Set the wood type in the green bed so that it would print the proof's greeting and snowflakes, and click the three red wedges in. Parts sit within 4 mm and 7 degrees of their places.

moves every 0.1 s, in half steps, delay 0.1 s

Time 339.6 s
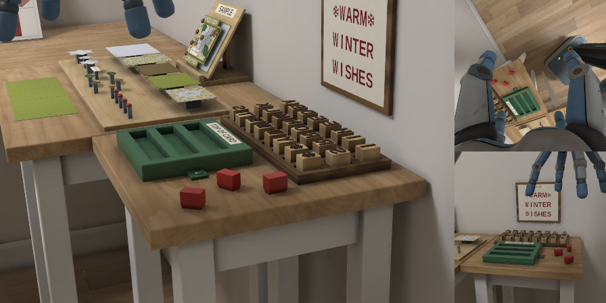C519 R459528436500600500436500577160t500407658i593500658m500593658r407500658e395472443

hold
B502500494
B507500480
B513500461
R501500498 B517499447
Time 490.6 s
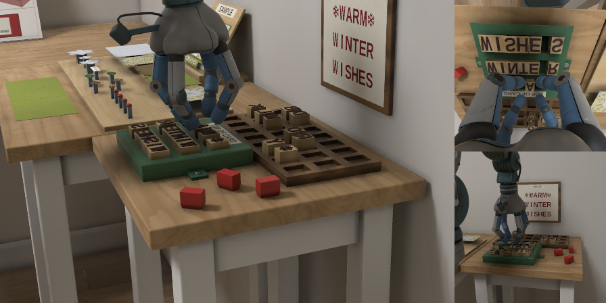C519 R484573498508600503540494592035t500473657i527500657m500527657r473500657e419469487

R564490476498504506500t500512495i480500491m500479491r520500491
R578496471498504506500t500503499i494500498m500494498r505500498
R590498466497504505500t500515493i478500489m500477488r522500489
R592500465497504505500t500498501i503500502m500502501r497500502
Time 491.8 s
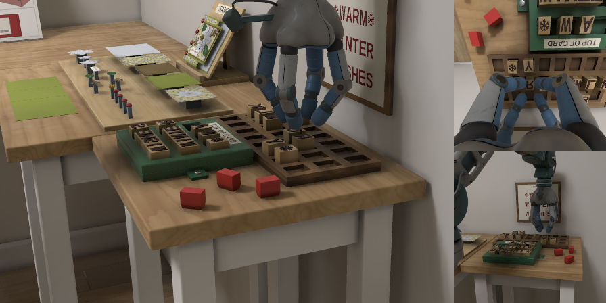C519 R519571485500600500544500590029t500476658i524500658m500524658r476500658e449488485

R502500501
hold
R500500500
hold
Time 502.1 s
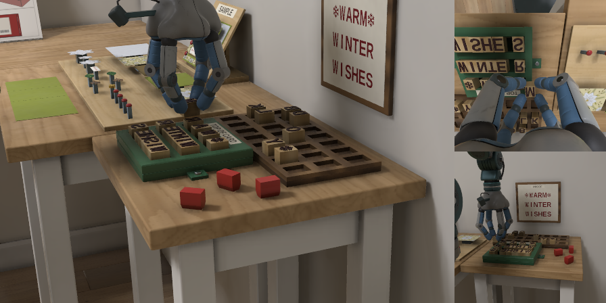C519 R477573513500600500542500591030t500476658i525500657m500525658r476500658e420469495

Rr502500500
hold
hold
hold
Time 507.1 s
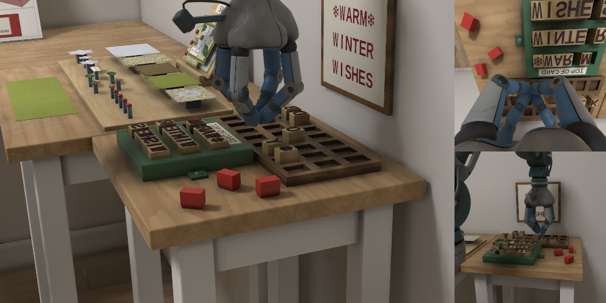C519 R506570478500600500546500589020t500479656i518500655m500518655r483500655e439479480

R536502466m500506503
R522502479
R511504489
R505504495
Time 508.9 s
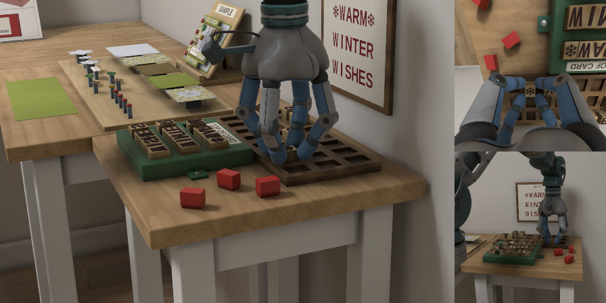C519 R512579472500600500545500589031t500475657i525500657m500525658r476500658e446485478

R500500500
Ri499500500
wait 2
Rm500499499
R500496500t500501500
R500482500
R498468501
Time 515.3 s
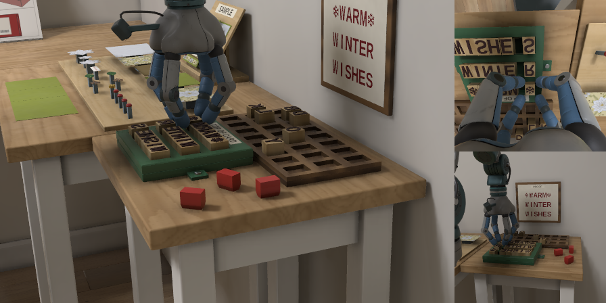C519 R479575508500600500544500590035t500473657i528500657m500527657r473500657e421469492

R510478461500534500500r499500500
R516486440500548500500t500505498i491500496m500492497r508500497
R521492423500556500500t500502500i498500500m500499500r502500500
R525498407500560500500t500507497i487500495m500488495r512500495
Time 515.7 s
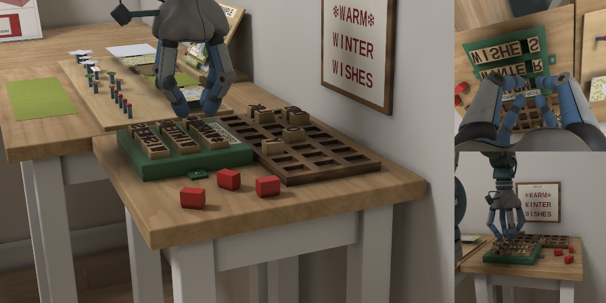C519 R482571498501600500568500574030t500475656i524500656m500524656r475500656e420469488

R528500396500560500500t500514493i478500489m500479489r521500489
R530500394500560500500t500502499i496500499m500497499r503500499
R530500396500558500500t500494503i510500504m500509504r491500504
R526500403500552500500m500514507
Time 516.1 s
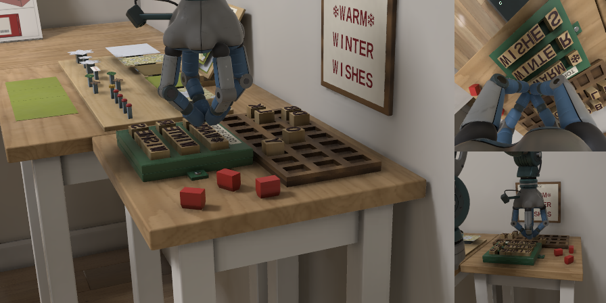C519 R488570476500600500593500536012t500483653i512500652m500514652r487500651e426471480

R523500415500542500500t500494503
R516502438498530499500r496500502
R513502460498516499500
R508502479498506499500
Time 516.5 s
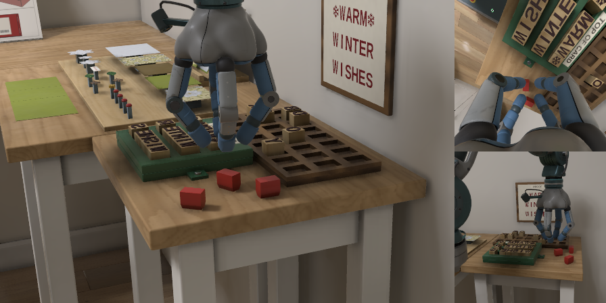C519 R492571460500600500600500508032t500474657i525500657m500525657r475500657e430474473

R503504488
R502504494
R501502498501500498500
hold
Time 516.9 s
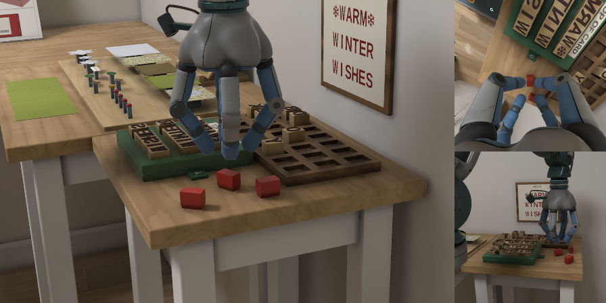C519 R493571457500600500600500507032t500474657i525500657m500525657r474500657e430474473

R498500499500500500500
hold
hold
R498520501
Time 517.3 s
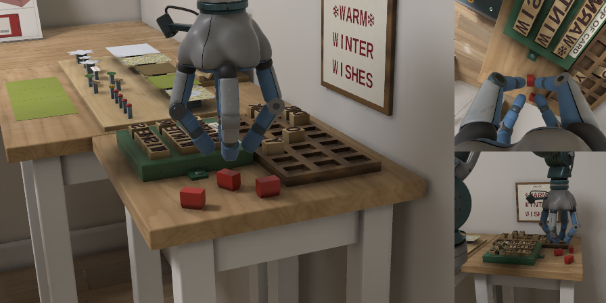C519 R493572457500600500600500507032t500474657i525500657m500525657r474500657e430474473

R496540501
R498540501
R498528499
R500518500
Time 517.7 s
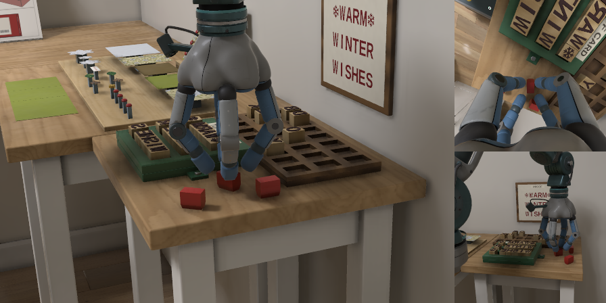C519 R492579457500600500600500507032t500474657i525500657m500525657r474500657e433476472

R500510500
R500504500
hold
Rt500504500i496500500m500495500r505500500
hold
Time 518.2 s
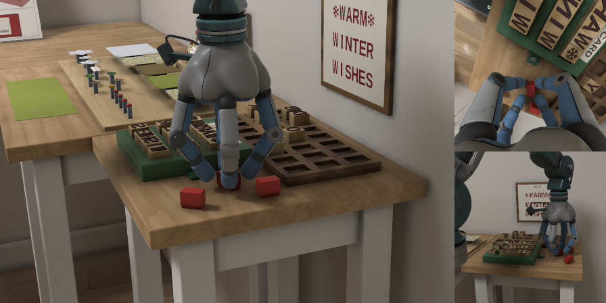C519 R493581457500600500600500507032t500474657i525500657m500525657r474500657e434476472

Rt500505500i496500500m500495500
Rt500505500i496500500r505500500
Rt500502499i496500498m500495498r504500498
Rt500504497i492500496m500491495r508500496
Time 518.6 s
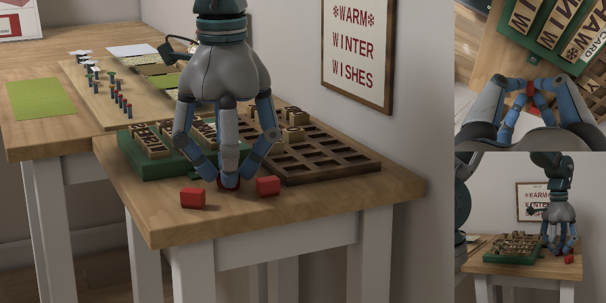C519 R493580457500600500600500507025t500478658i523500658m500522658r478500658e434476472

hold
Rt500504498i493500497m500492497
Rm500493497
Rr506500497
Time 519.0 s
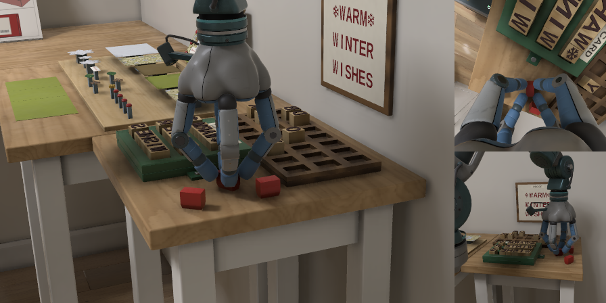C519 R493581457500600500600500507024t500478657i522500657m500521657r479500657e434476472

hold
R500496500
R500478500
R499458502500496500500
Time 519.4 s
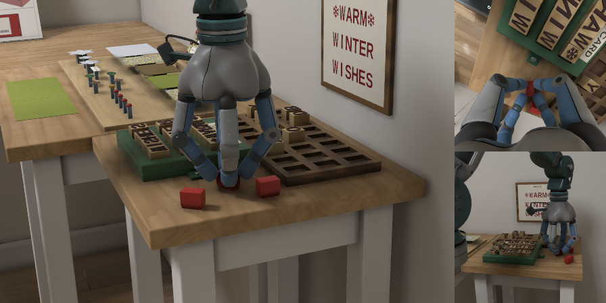C519 R493580457500600500600500507024t500478657i522500657m500521657r479500657e433476472

R499458512500468500500
R498472522500436500500
R497484534500412500500
R496492547500402500500
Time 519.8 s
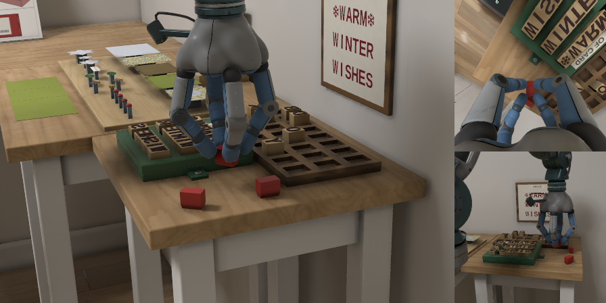C519 R492572461500600500592500539024t500478657i522500657m500521657r479500657e429473474

R495496550500406500500
R495500550499420502500
R496502545500446500500
R498506539500470500500
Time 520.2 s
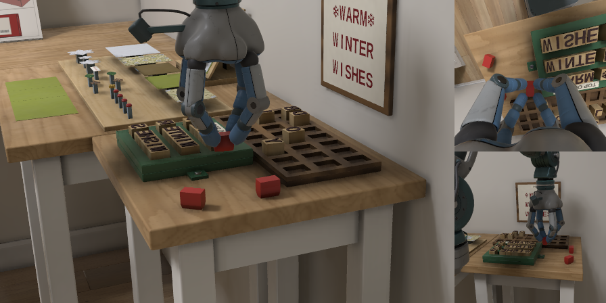C519 R491572471500600500550500586024t500478657i522500657m500521657r479500657e428472477

R498510524500486500500
R499512512
R499508504
hold
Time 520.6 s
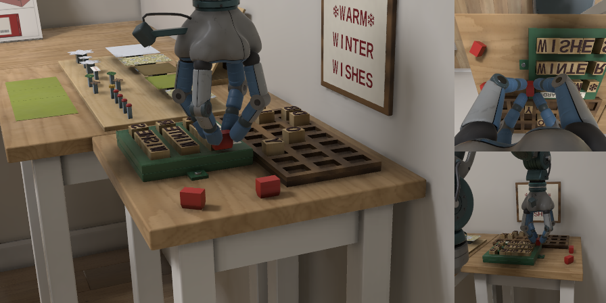C519 R491574476500600500542500591024t500478657i522500657m500521657r479500657e428473478

hold
hold
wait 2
R500500500500498500500
R498500506
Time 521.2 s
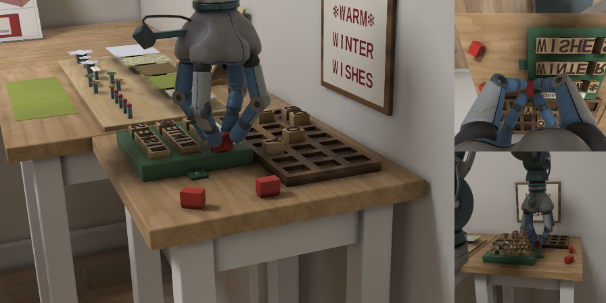C519 R491574476500600500542500591024t500478657i522500657m500521657r479500657e428473478

R497500512
R495500519
R493500519
R494500515
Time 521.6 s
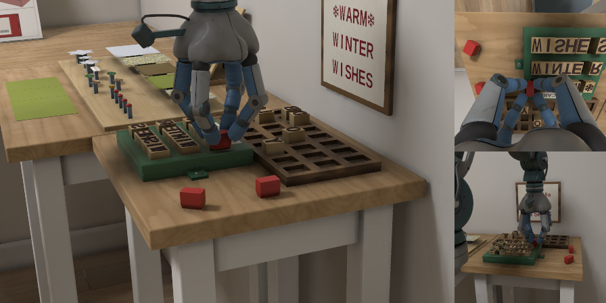C519 R490574479500600500541500591024t500478657i522500657m500521657r479500657e427472480

R495500509
R499504504
R500506500
R500506500
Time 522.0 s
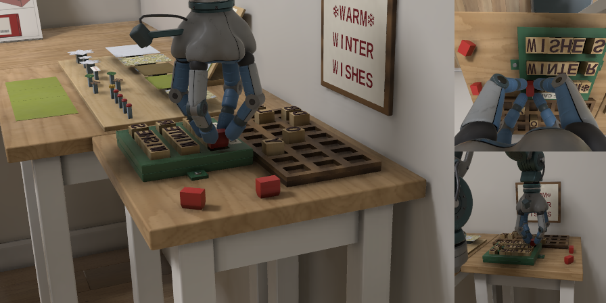C519 R489575480500600500541500591024t500478657i522500657m500521657r479500657e427472480

hold
R500502500
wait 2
Rt500502500i497500499m500497499r503500499
Rt500500499i499500500m500499500r500500501
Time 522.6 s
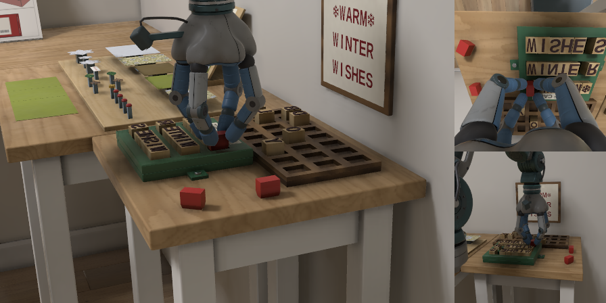C519 R489575480500600500541500591024t500478657i522500657m500521657r478500657e428472480

Rt500498500i502500500m500502500r498500500
Rt500496500i504500500m500504500r496500500
Rr497500499
Rt500498500i503500500
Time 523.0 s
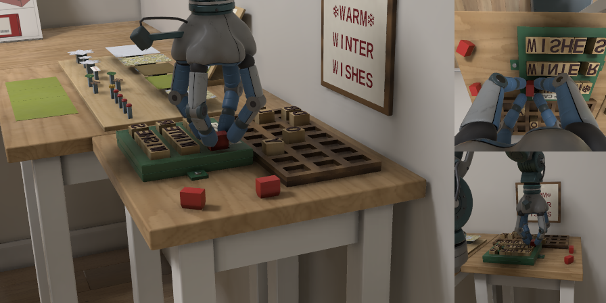C519 R489575480500600500541500591029t500475657i524500657m500523657r475500657e428472480

Rm500503501
hold
Rm500503501
hold
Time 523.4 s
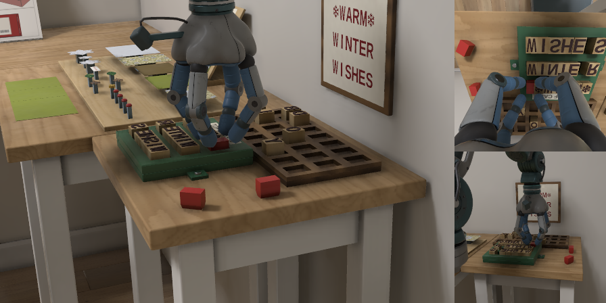C519 R489575480500600500541500591031t500474657i526500657m500524657r474500657e428472480

Rm500503500
hold
R500500500m500504500
R500498500t500499500m500501500r499500500
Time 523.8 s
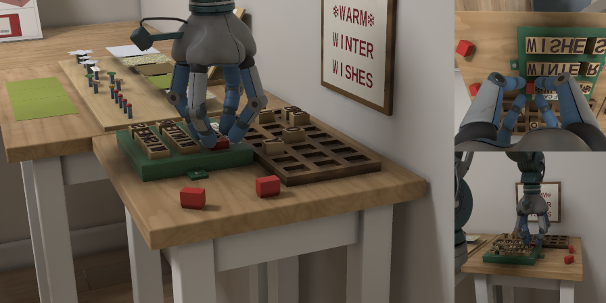C519 R489575480500600500541500591034t500474657i526500657m500527657r474500657e428472480

R500494500t500504501i496500501m500496501r503500501
R500490500500502500500m500496501
R501488498i496500500m500496500
R502488494t500506500i494500500m500495500r505500500
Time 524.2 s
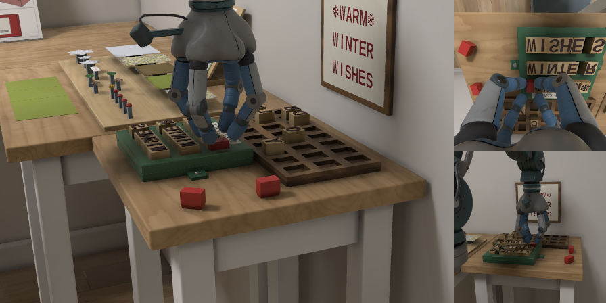C519 R489573480500600500542500591027t500478658i523500658m500524658r477500658e427472480

R502490492t500506500i494500500m500494500r505500500
R502494494t500506500r505500500
R503500497t500506500i495500500m500495500r505500500
R502506499t500506500i494500500m500494500r505500500
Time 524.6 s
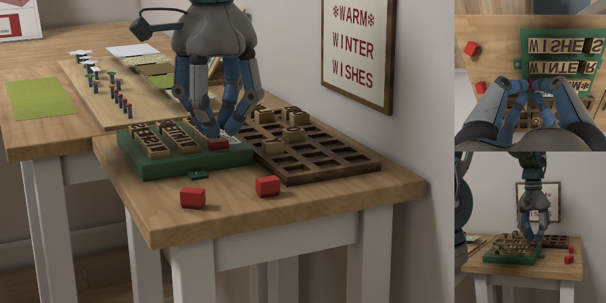C519 R490572479500600500542500591015t500484658i517500658m500518658r482500658e427472480

R501510498t500506500i494500500m500494500r505500500
R498514499t500506500i494500500m500494500r505500500
R500516500t500506500i494500500m500494500r505500500
R500518500t500505499i493500499m500494500r506500500
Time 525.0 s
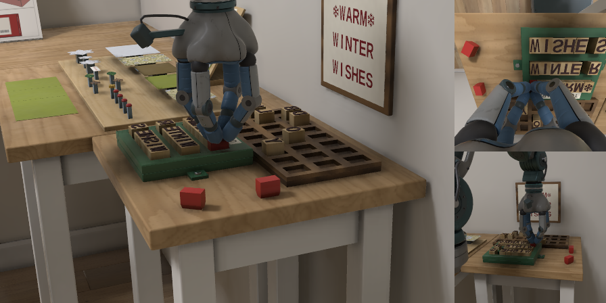C519 R490574479500600500542500591003t500490659i512500658m500512658r487500658e428472480

R500522500m500494499r506500499
R502530501m500494499r507500499
R502534499t500507496i492500496m500493496r507500496
R502538499
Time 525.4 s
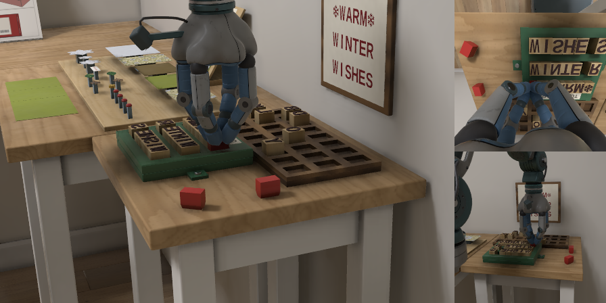C519 R490575479501600500542499591002t500490659i511500659m500511659r488500660e428472480

Rr507500495
R502538499t500506497i493500497r507500496
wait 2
R502524499t500505497i494500498r506500497
R502512499
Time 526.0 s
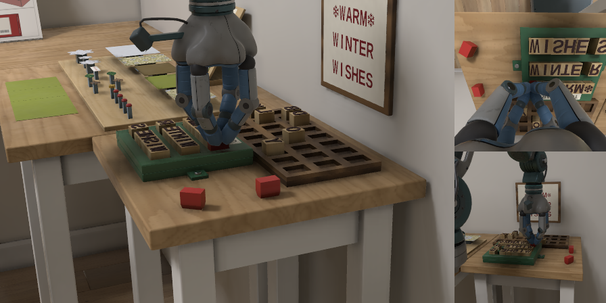C519 R489575479500600501542499591001t500491659i511500657m500511657r488500658e428473479

R502504501
R502494501m500494498
R502490501t500499499i500500499m500499499r501500498
R499486498500502500500t500489499i509500499m500509499r492500499
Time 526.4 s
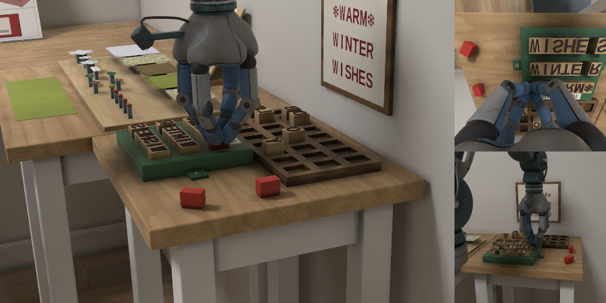C519 R490574479500600500542500591001t500491658i512500658m500511658r488500658e428472480

R496486484500514500500t500483499i516500499m500515499r486500499
R495488465500528500500t500484500m500514500r487500500e489496480
R490492446500540500500t500491500
R484494427500546500500i503500500
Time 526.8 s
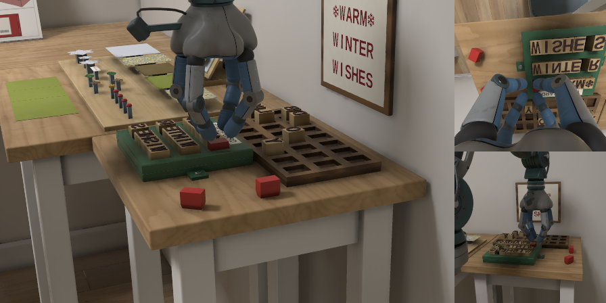C519 R489571474500600500555500584030t500474658i525500657m500523657r476500657e425472476

R482496419500548500500
R482498412500548500500
R483500415500542500500t500501500
R485500426500534500500
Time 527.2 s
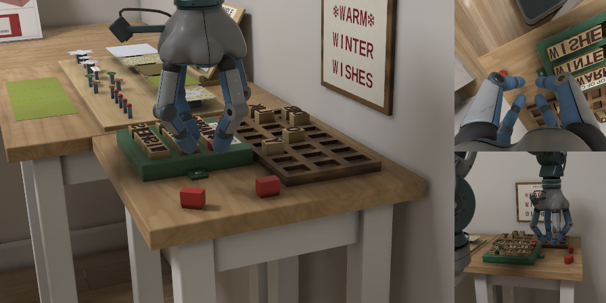C519 R485571456500600500581500559034t500473658i527500657m500526658r474500658e423471469

R488502445500524500500i499500500r501500500
R491504463498514499500
R495504478
R497504489
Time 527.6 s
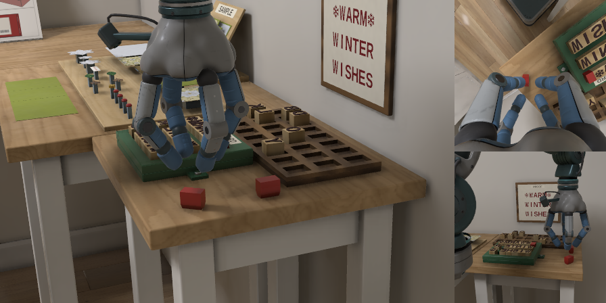C519 R483571445500600500589500546033t500474658i526500657m500526658r474500658e422472465

R500504494500500500500
hold
R500500500
hold
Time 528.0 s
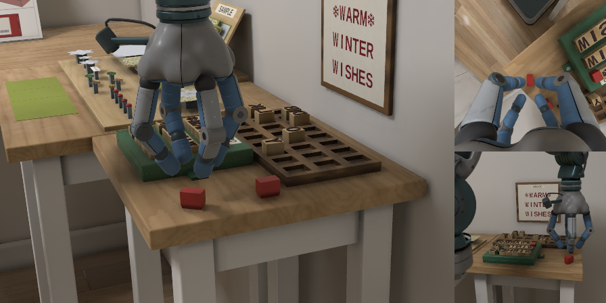C519 R483572444500600500589500546033t500474658i526500657m500526658r474500658e423472464

hold
R498522499
R496540499
R496540499
R498528499500502500500
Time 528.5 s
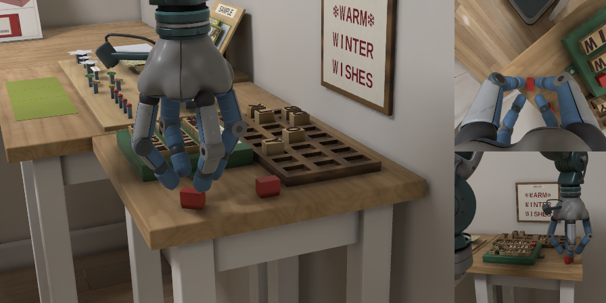C519 R482578443500600500589500546033t500474658i526500657m500526658r474500658e425473464

R500518500
R502512501
hold
hold
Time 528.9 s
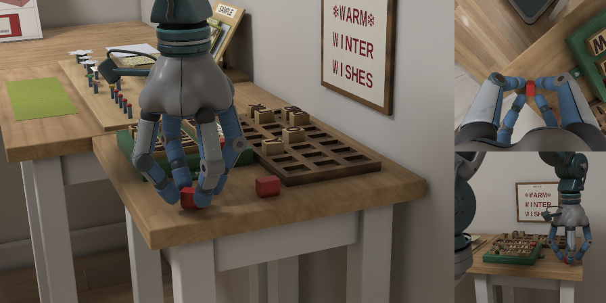C519 R482581444500600500589500545033t500474658i526500657m500526658r474500658e427474463

Rt500505500i496500500m500495500r506500500
hold
Rt500505500i496500500m500495500r506500500
Rt500503500i495500500
Rt500503498i496500498m500495497r505500497
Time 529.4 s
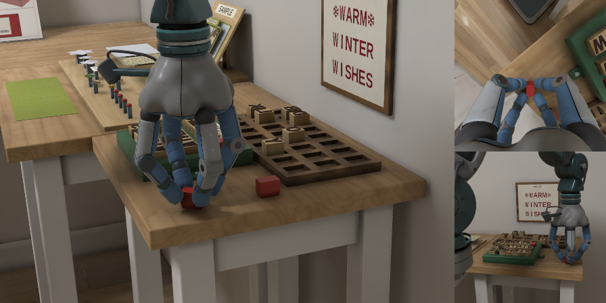C519 R482581443500600500589500545026t500478658i523500658m500523658r479500658e426474463

Rt500505497i492500496m500491495r509500495
Ri493500496
Rm500492497
Rr507500497
